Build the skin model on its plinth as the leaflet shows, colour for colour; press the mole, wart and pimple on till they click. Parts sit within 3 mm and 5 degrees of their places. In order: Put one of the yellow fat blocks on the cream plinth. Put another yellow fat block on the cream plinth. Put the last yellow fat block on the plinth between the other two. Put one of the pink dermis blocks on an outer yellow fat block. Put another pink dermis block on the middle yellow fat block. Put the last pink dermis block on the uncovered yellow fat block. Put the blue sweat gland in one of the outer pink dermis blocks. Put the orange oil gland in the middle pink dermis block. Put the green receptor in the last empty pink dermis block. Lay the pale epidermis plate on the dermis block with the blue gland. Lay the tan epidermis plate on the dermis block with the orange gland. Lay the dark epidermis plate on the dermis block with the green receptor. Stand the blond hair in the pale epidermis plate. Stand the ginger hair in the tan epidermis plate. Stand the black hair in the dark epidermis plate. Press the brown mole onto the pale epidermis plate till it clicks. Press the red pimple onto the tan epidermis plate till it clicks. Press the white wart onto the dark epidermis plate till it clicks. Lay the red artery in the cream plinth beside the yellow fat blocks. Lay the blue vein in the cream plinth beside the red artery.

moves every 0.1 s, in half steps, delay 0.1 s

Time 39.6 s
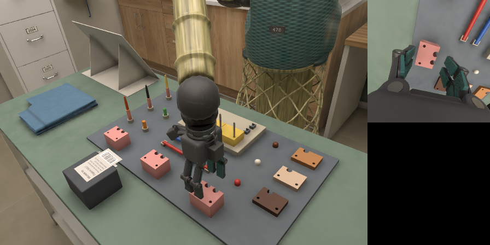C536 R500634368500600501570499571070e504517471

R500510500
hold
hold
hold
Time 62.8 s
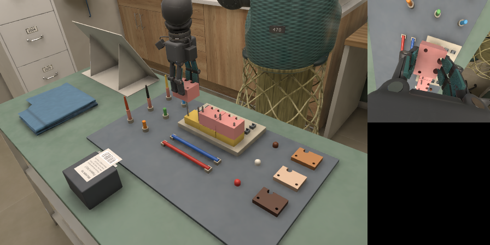C536 R493611449500600500571500571054e494465532

R520516503
R508516501
R503510500
hold
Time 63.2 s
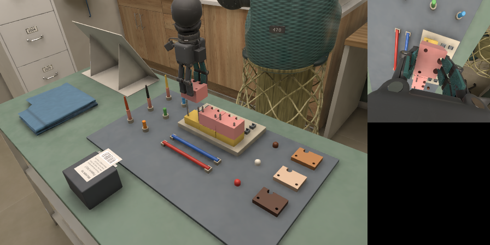C536 R498614450500600500571500571054e496465529

hold
hold
R500498500
hold
hold
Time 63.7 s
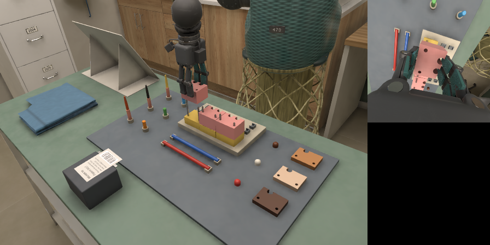C536 R498614450501600500571500571054e496466529

R500504500
R500510500
R500514500498500501500
R500516500
R503516500
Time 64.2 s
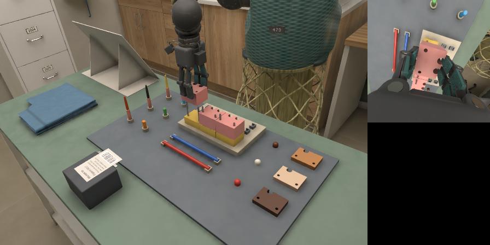C536 R498617450500600499571501571054e496467527

R503518500
R500520500
R500522500
R500532500
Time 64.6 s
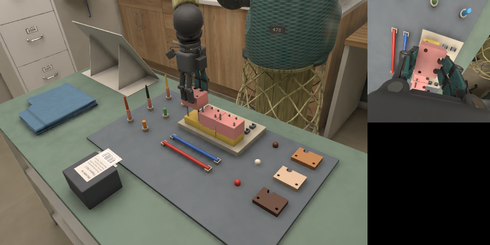C536 R498621450500600499571500571054e496468523

R500542500
R500542500
R500534500
R500524500
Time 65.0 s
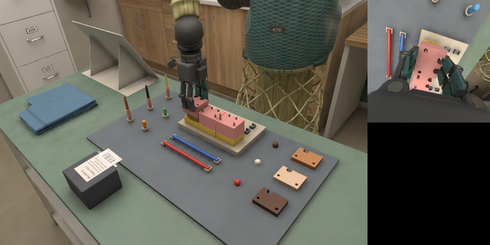C536 R498629450500600499571500571054e496472518

R500514500
R500506500
hold
hold
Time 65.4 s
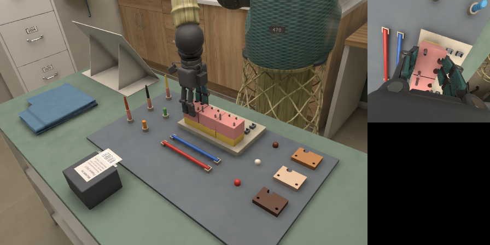C536 R498633450500600499571500571054e496474515

hold
hold
R500500500500500500510
hold
hold
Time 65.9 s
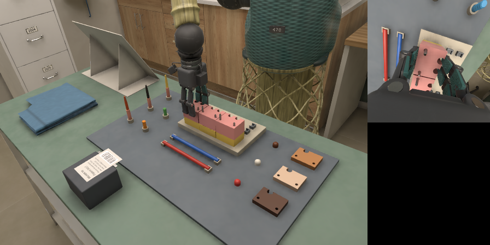C536 R498633450500600499571500571063e495474515

hold
hold
hold
R500488500
R501472502
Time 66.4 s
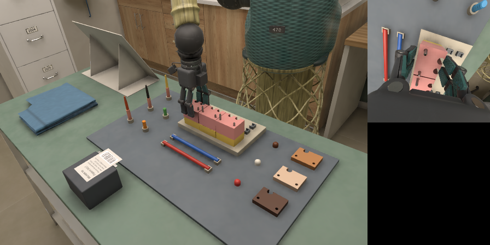C536 R498632450500600499571500571064e496473515

R502448503
R500434507500500500465
R492442533
R484462559
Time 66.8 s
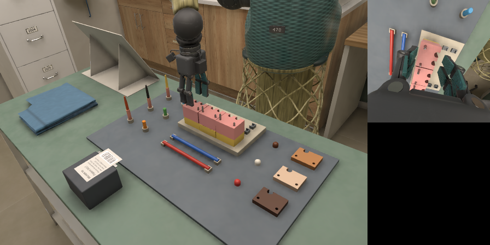C536 R498621452500600499571501571050e496469523

R479488576
R478510581
R480532580
R480546577501498502500
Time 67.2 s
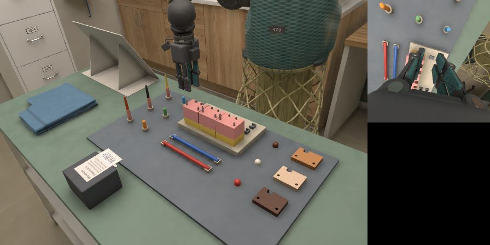C536 R493620468500600499571501571029e494463536

R483546568
R486540558
R489538543
R494538529
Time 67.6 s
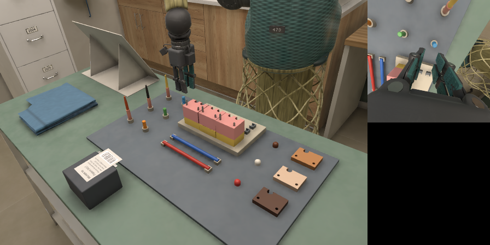C536 R490630483500600499570501571029e492464536

R498530514
R499520506
R501510502
hold
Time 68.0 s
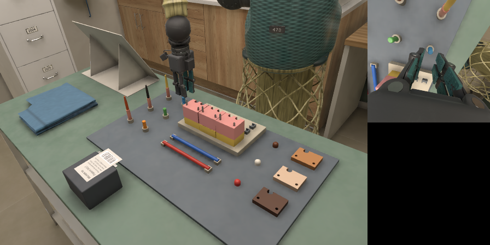C536 R489636485500600499570500571029e492467531

hold
hold
hold
R500504500
R500512497
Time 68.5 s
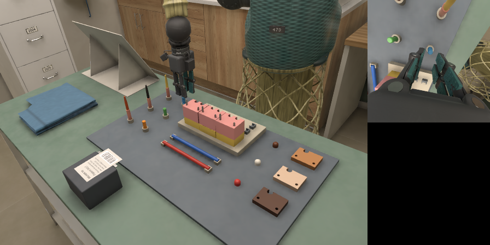C536 R489636485500600499570501571029e492467530

R500522497
R502526499
R502522499
R501514502
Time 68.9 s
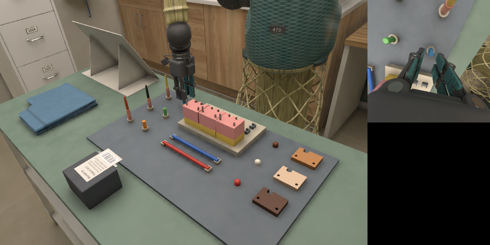C536 R489641485500600500570500571029e492469525

R501506502
hold
hold
R500500500502500499478
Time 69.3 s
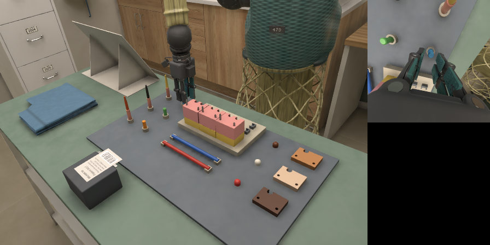C536 R489642485500600499570501571029e492471523

hold
hold
hold
hold
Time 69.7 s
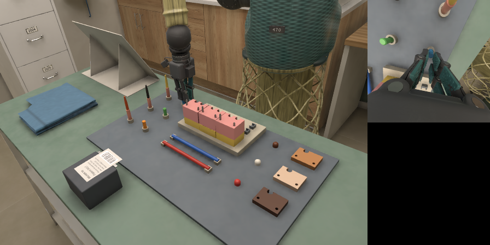C536 R489642485500600500570500571012e491471523

hold
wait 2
R502488499
R503474498
R508458491
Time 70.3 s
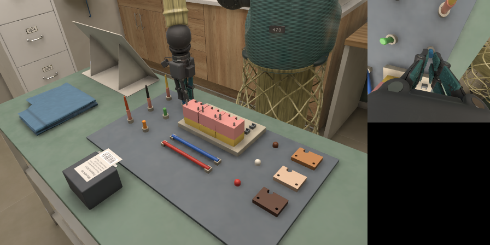C536 R489642485500600500570500571012e491470524

R518448477
R532450456
R543456438
R551460427
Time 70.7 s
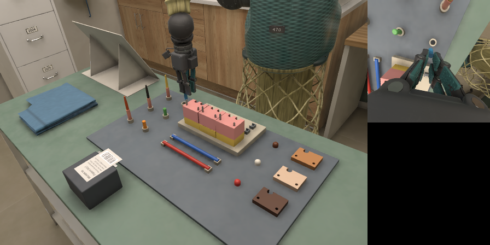C536 R493631480500600500570500571012e494465531

R554458425499500498500
R554458425e517496490
R553458423e519498486
R554462422e523500478
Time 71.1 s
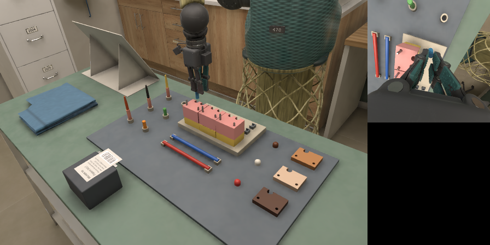C536 R504622464500600500570500571012e500464528

R556466421e526504471
R556474421e527508462
R557482420e529514456
R556488421e530516453
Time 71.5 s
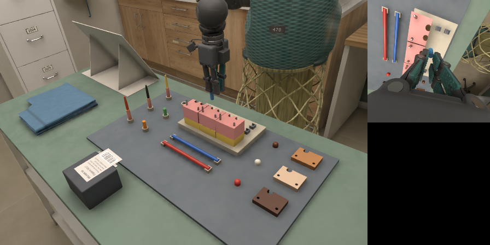C536 R516615446500600500570500571012e507464522

R554490425e528518454
R545492437e526516461
R536496451e522514469
R527506462e514514472
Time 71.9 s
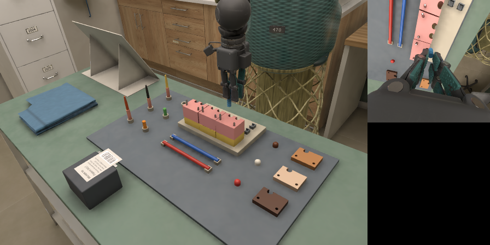C536 R528612430500600500570500571012e514468512

R520514473e511514474
R509518486e506512481
R504516495e503508488
R500508500e501504494
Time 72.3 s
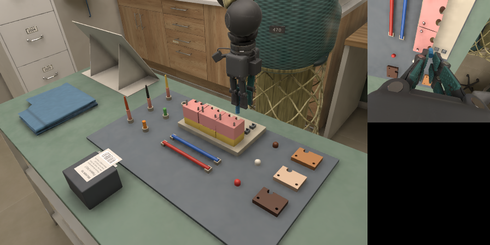C536 R532615424501600500570500571012e516471506

Re499500498
hold
R501500502
hold
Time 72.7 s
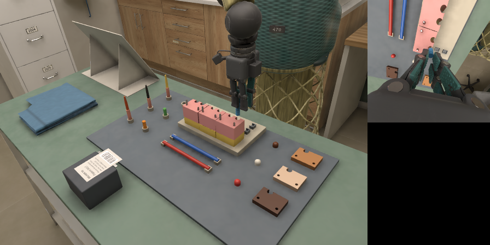C536 R532616424501600500570500571012e516471505

R500500500
hold
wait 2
R500506500
R500512500
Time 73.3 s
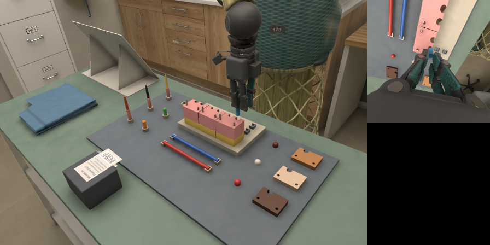C536 R532616424501600500570500571012e516471505

R500516500497500500500
R500518500
R500520500
R502522499
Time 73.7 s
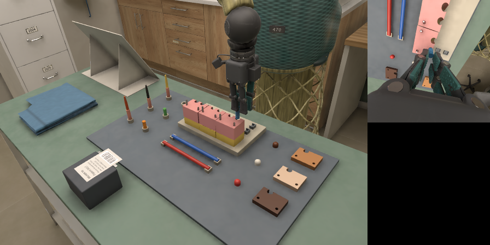C536 R532619424501600499570501571012e516473504

R502528499
R500532500
R501526502
R501516502
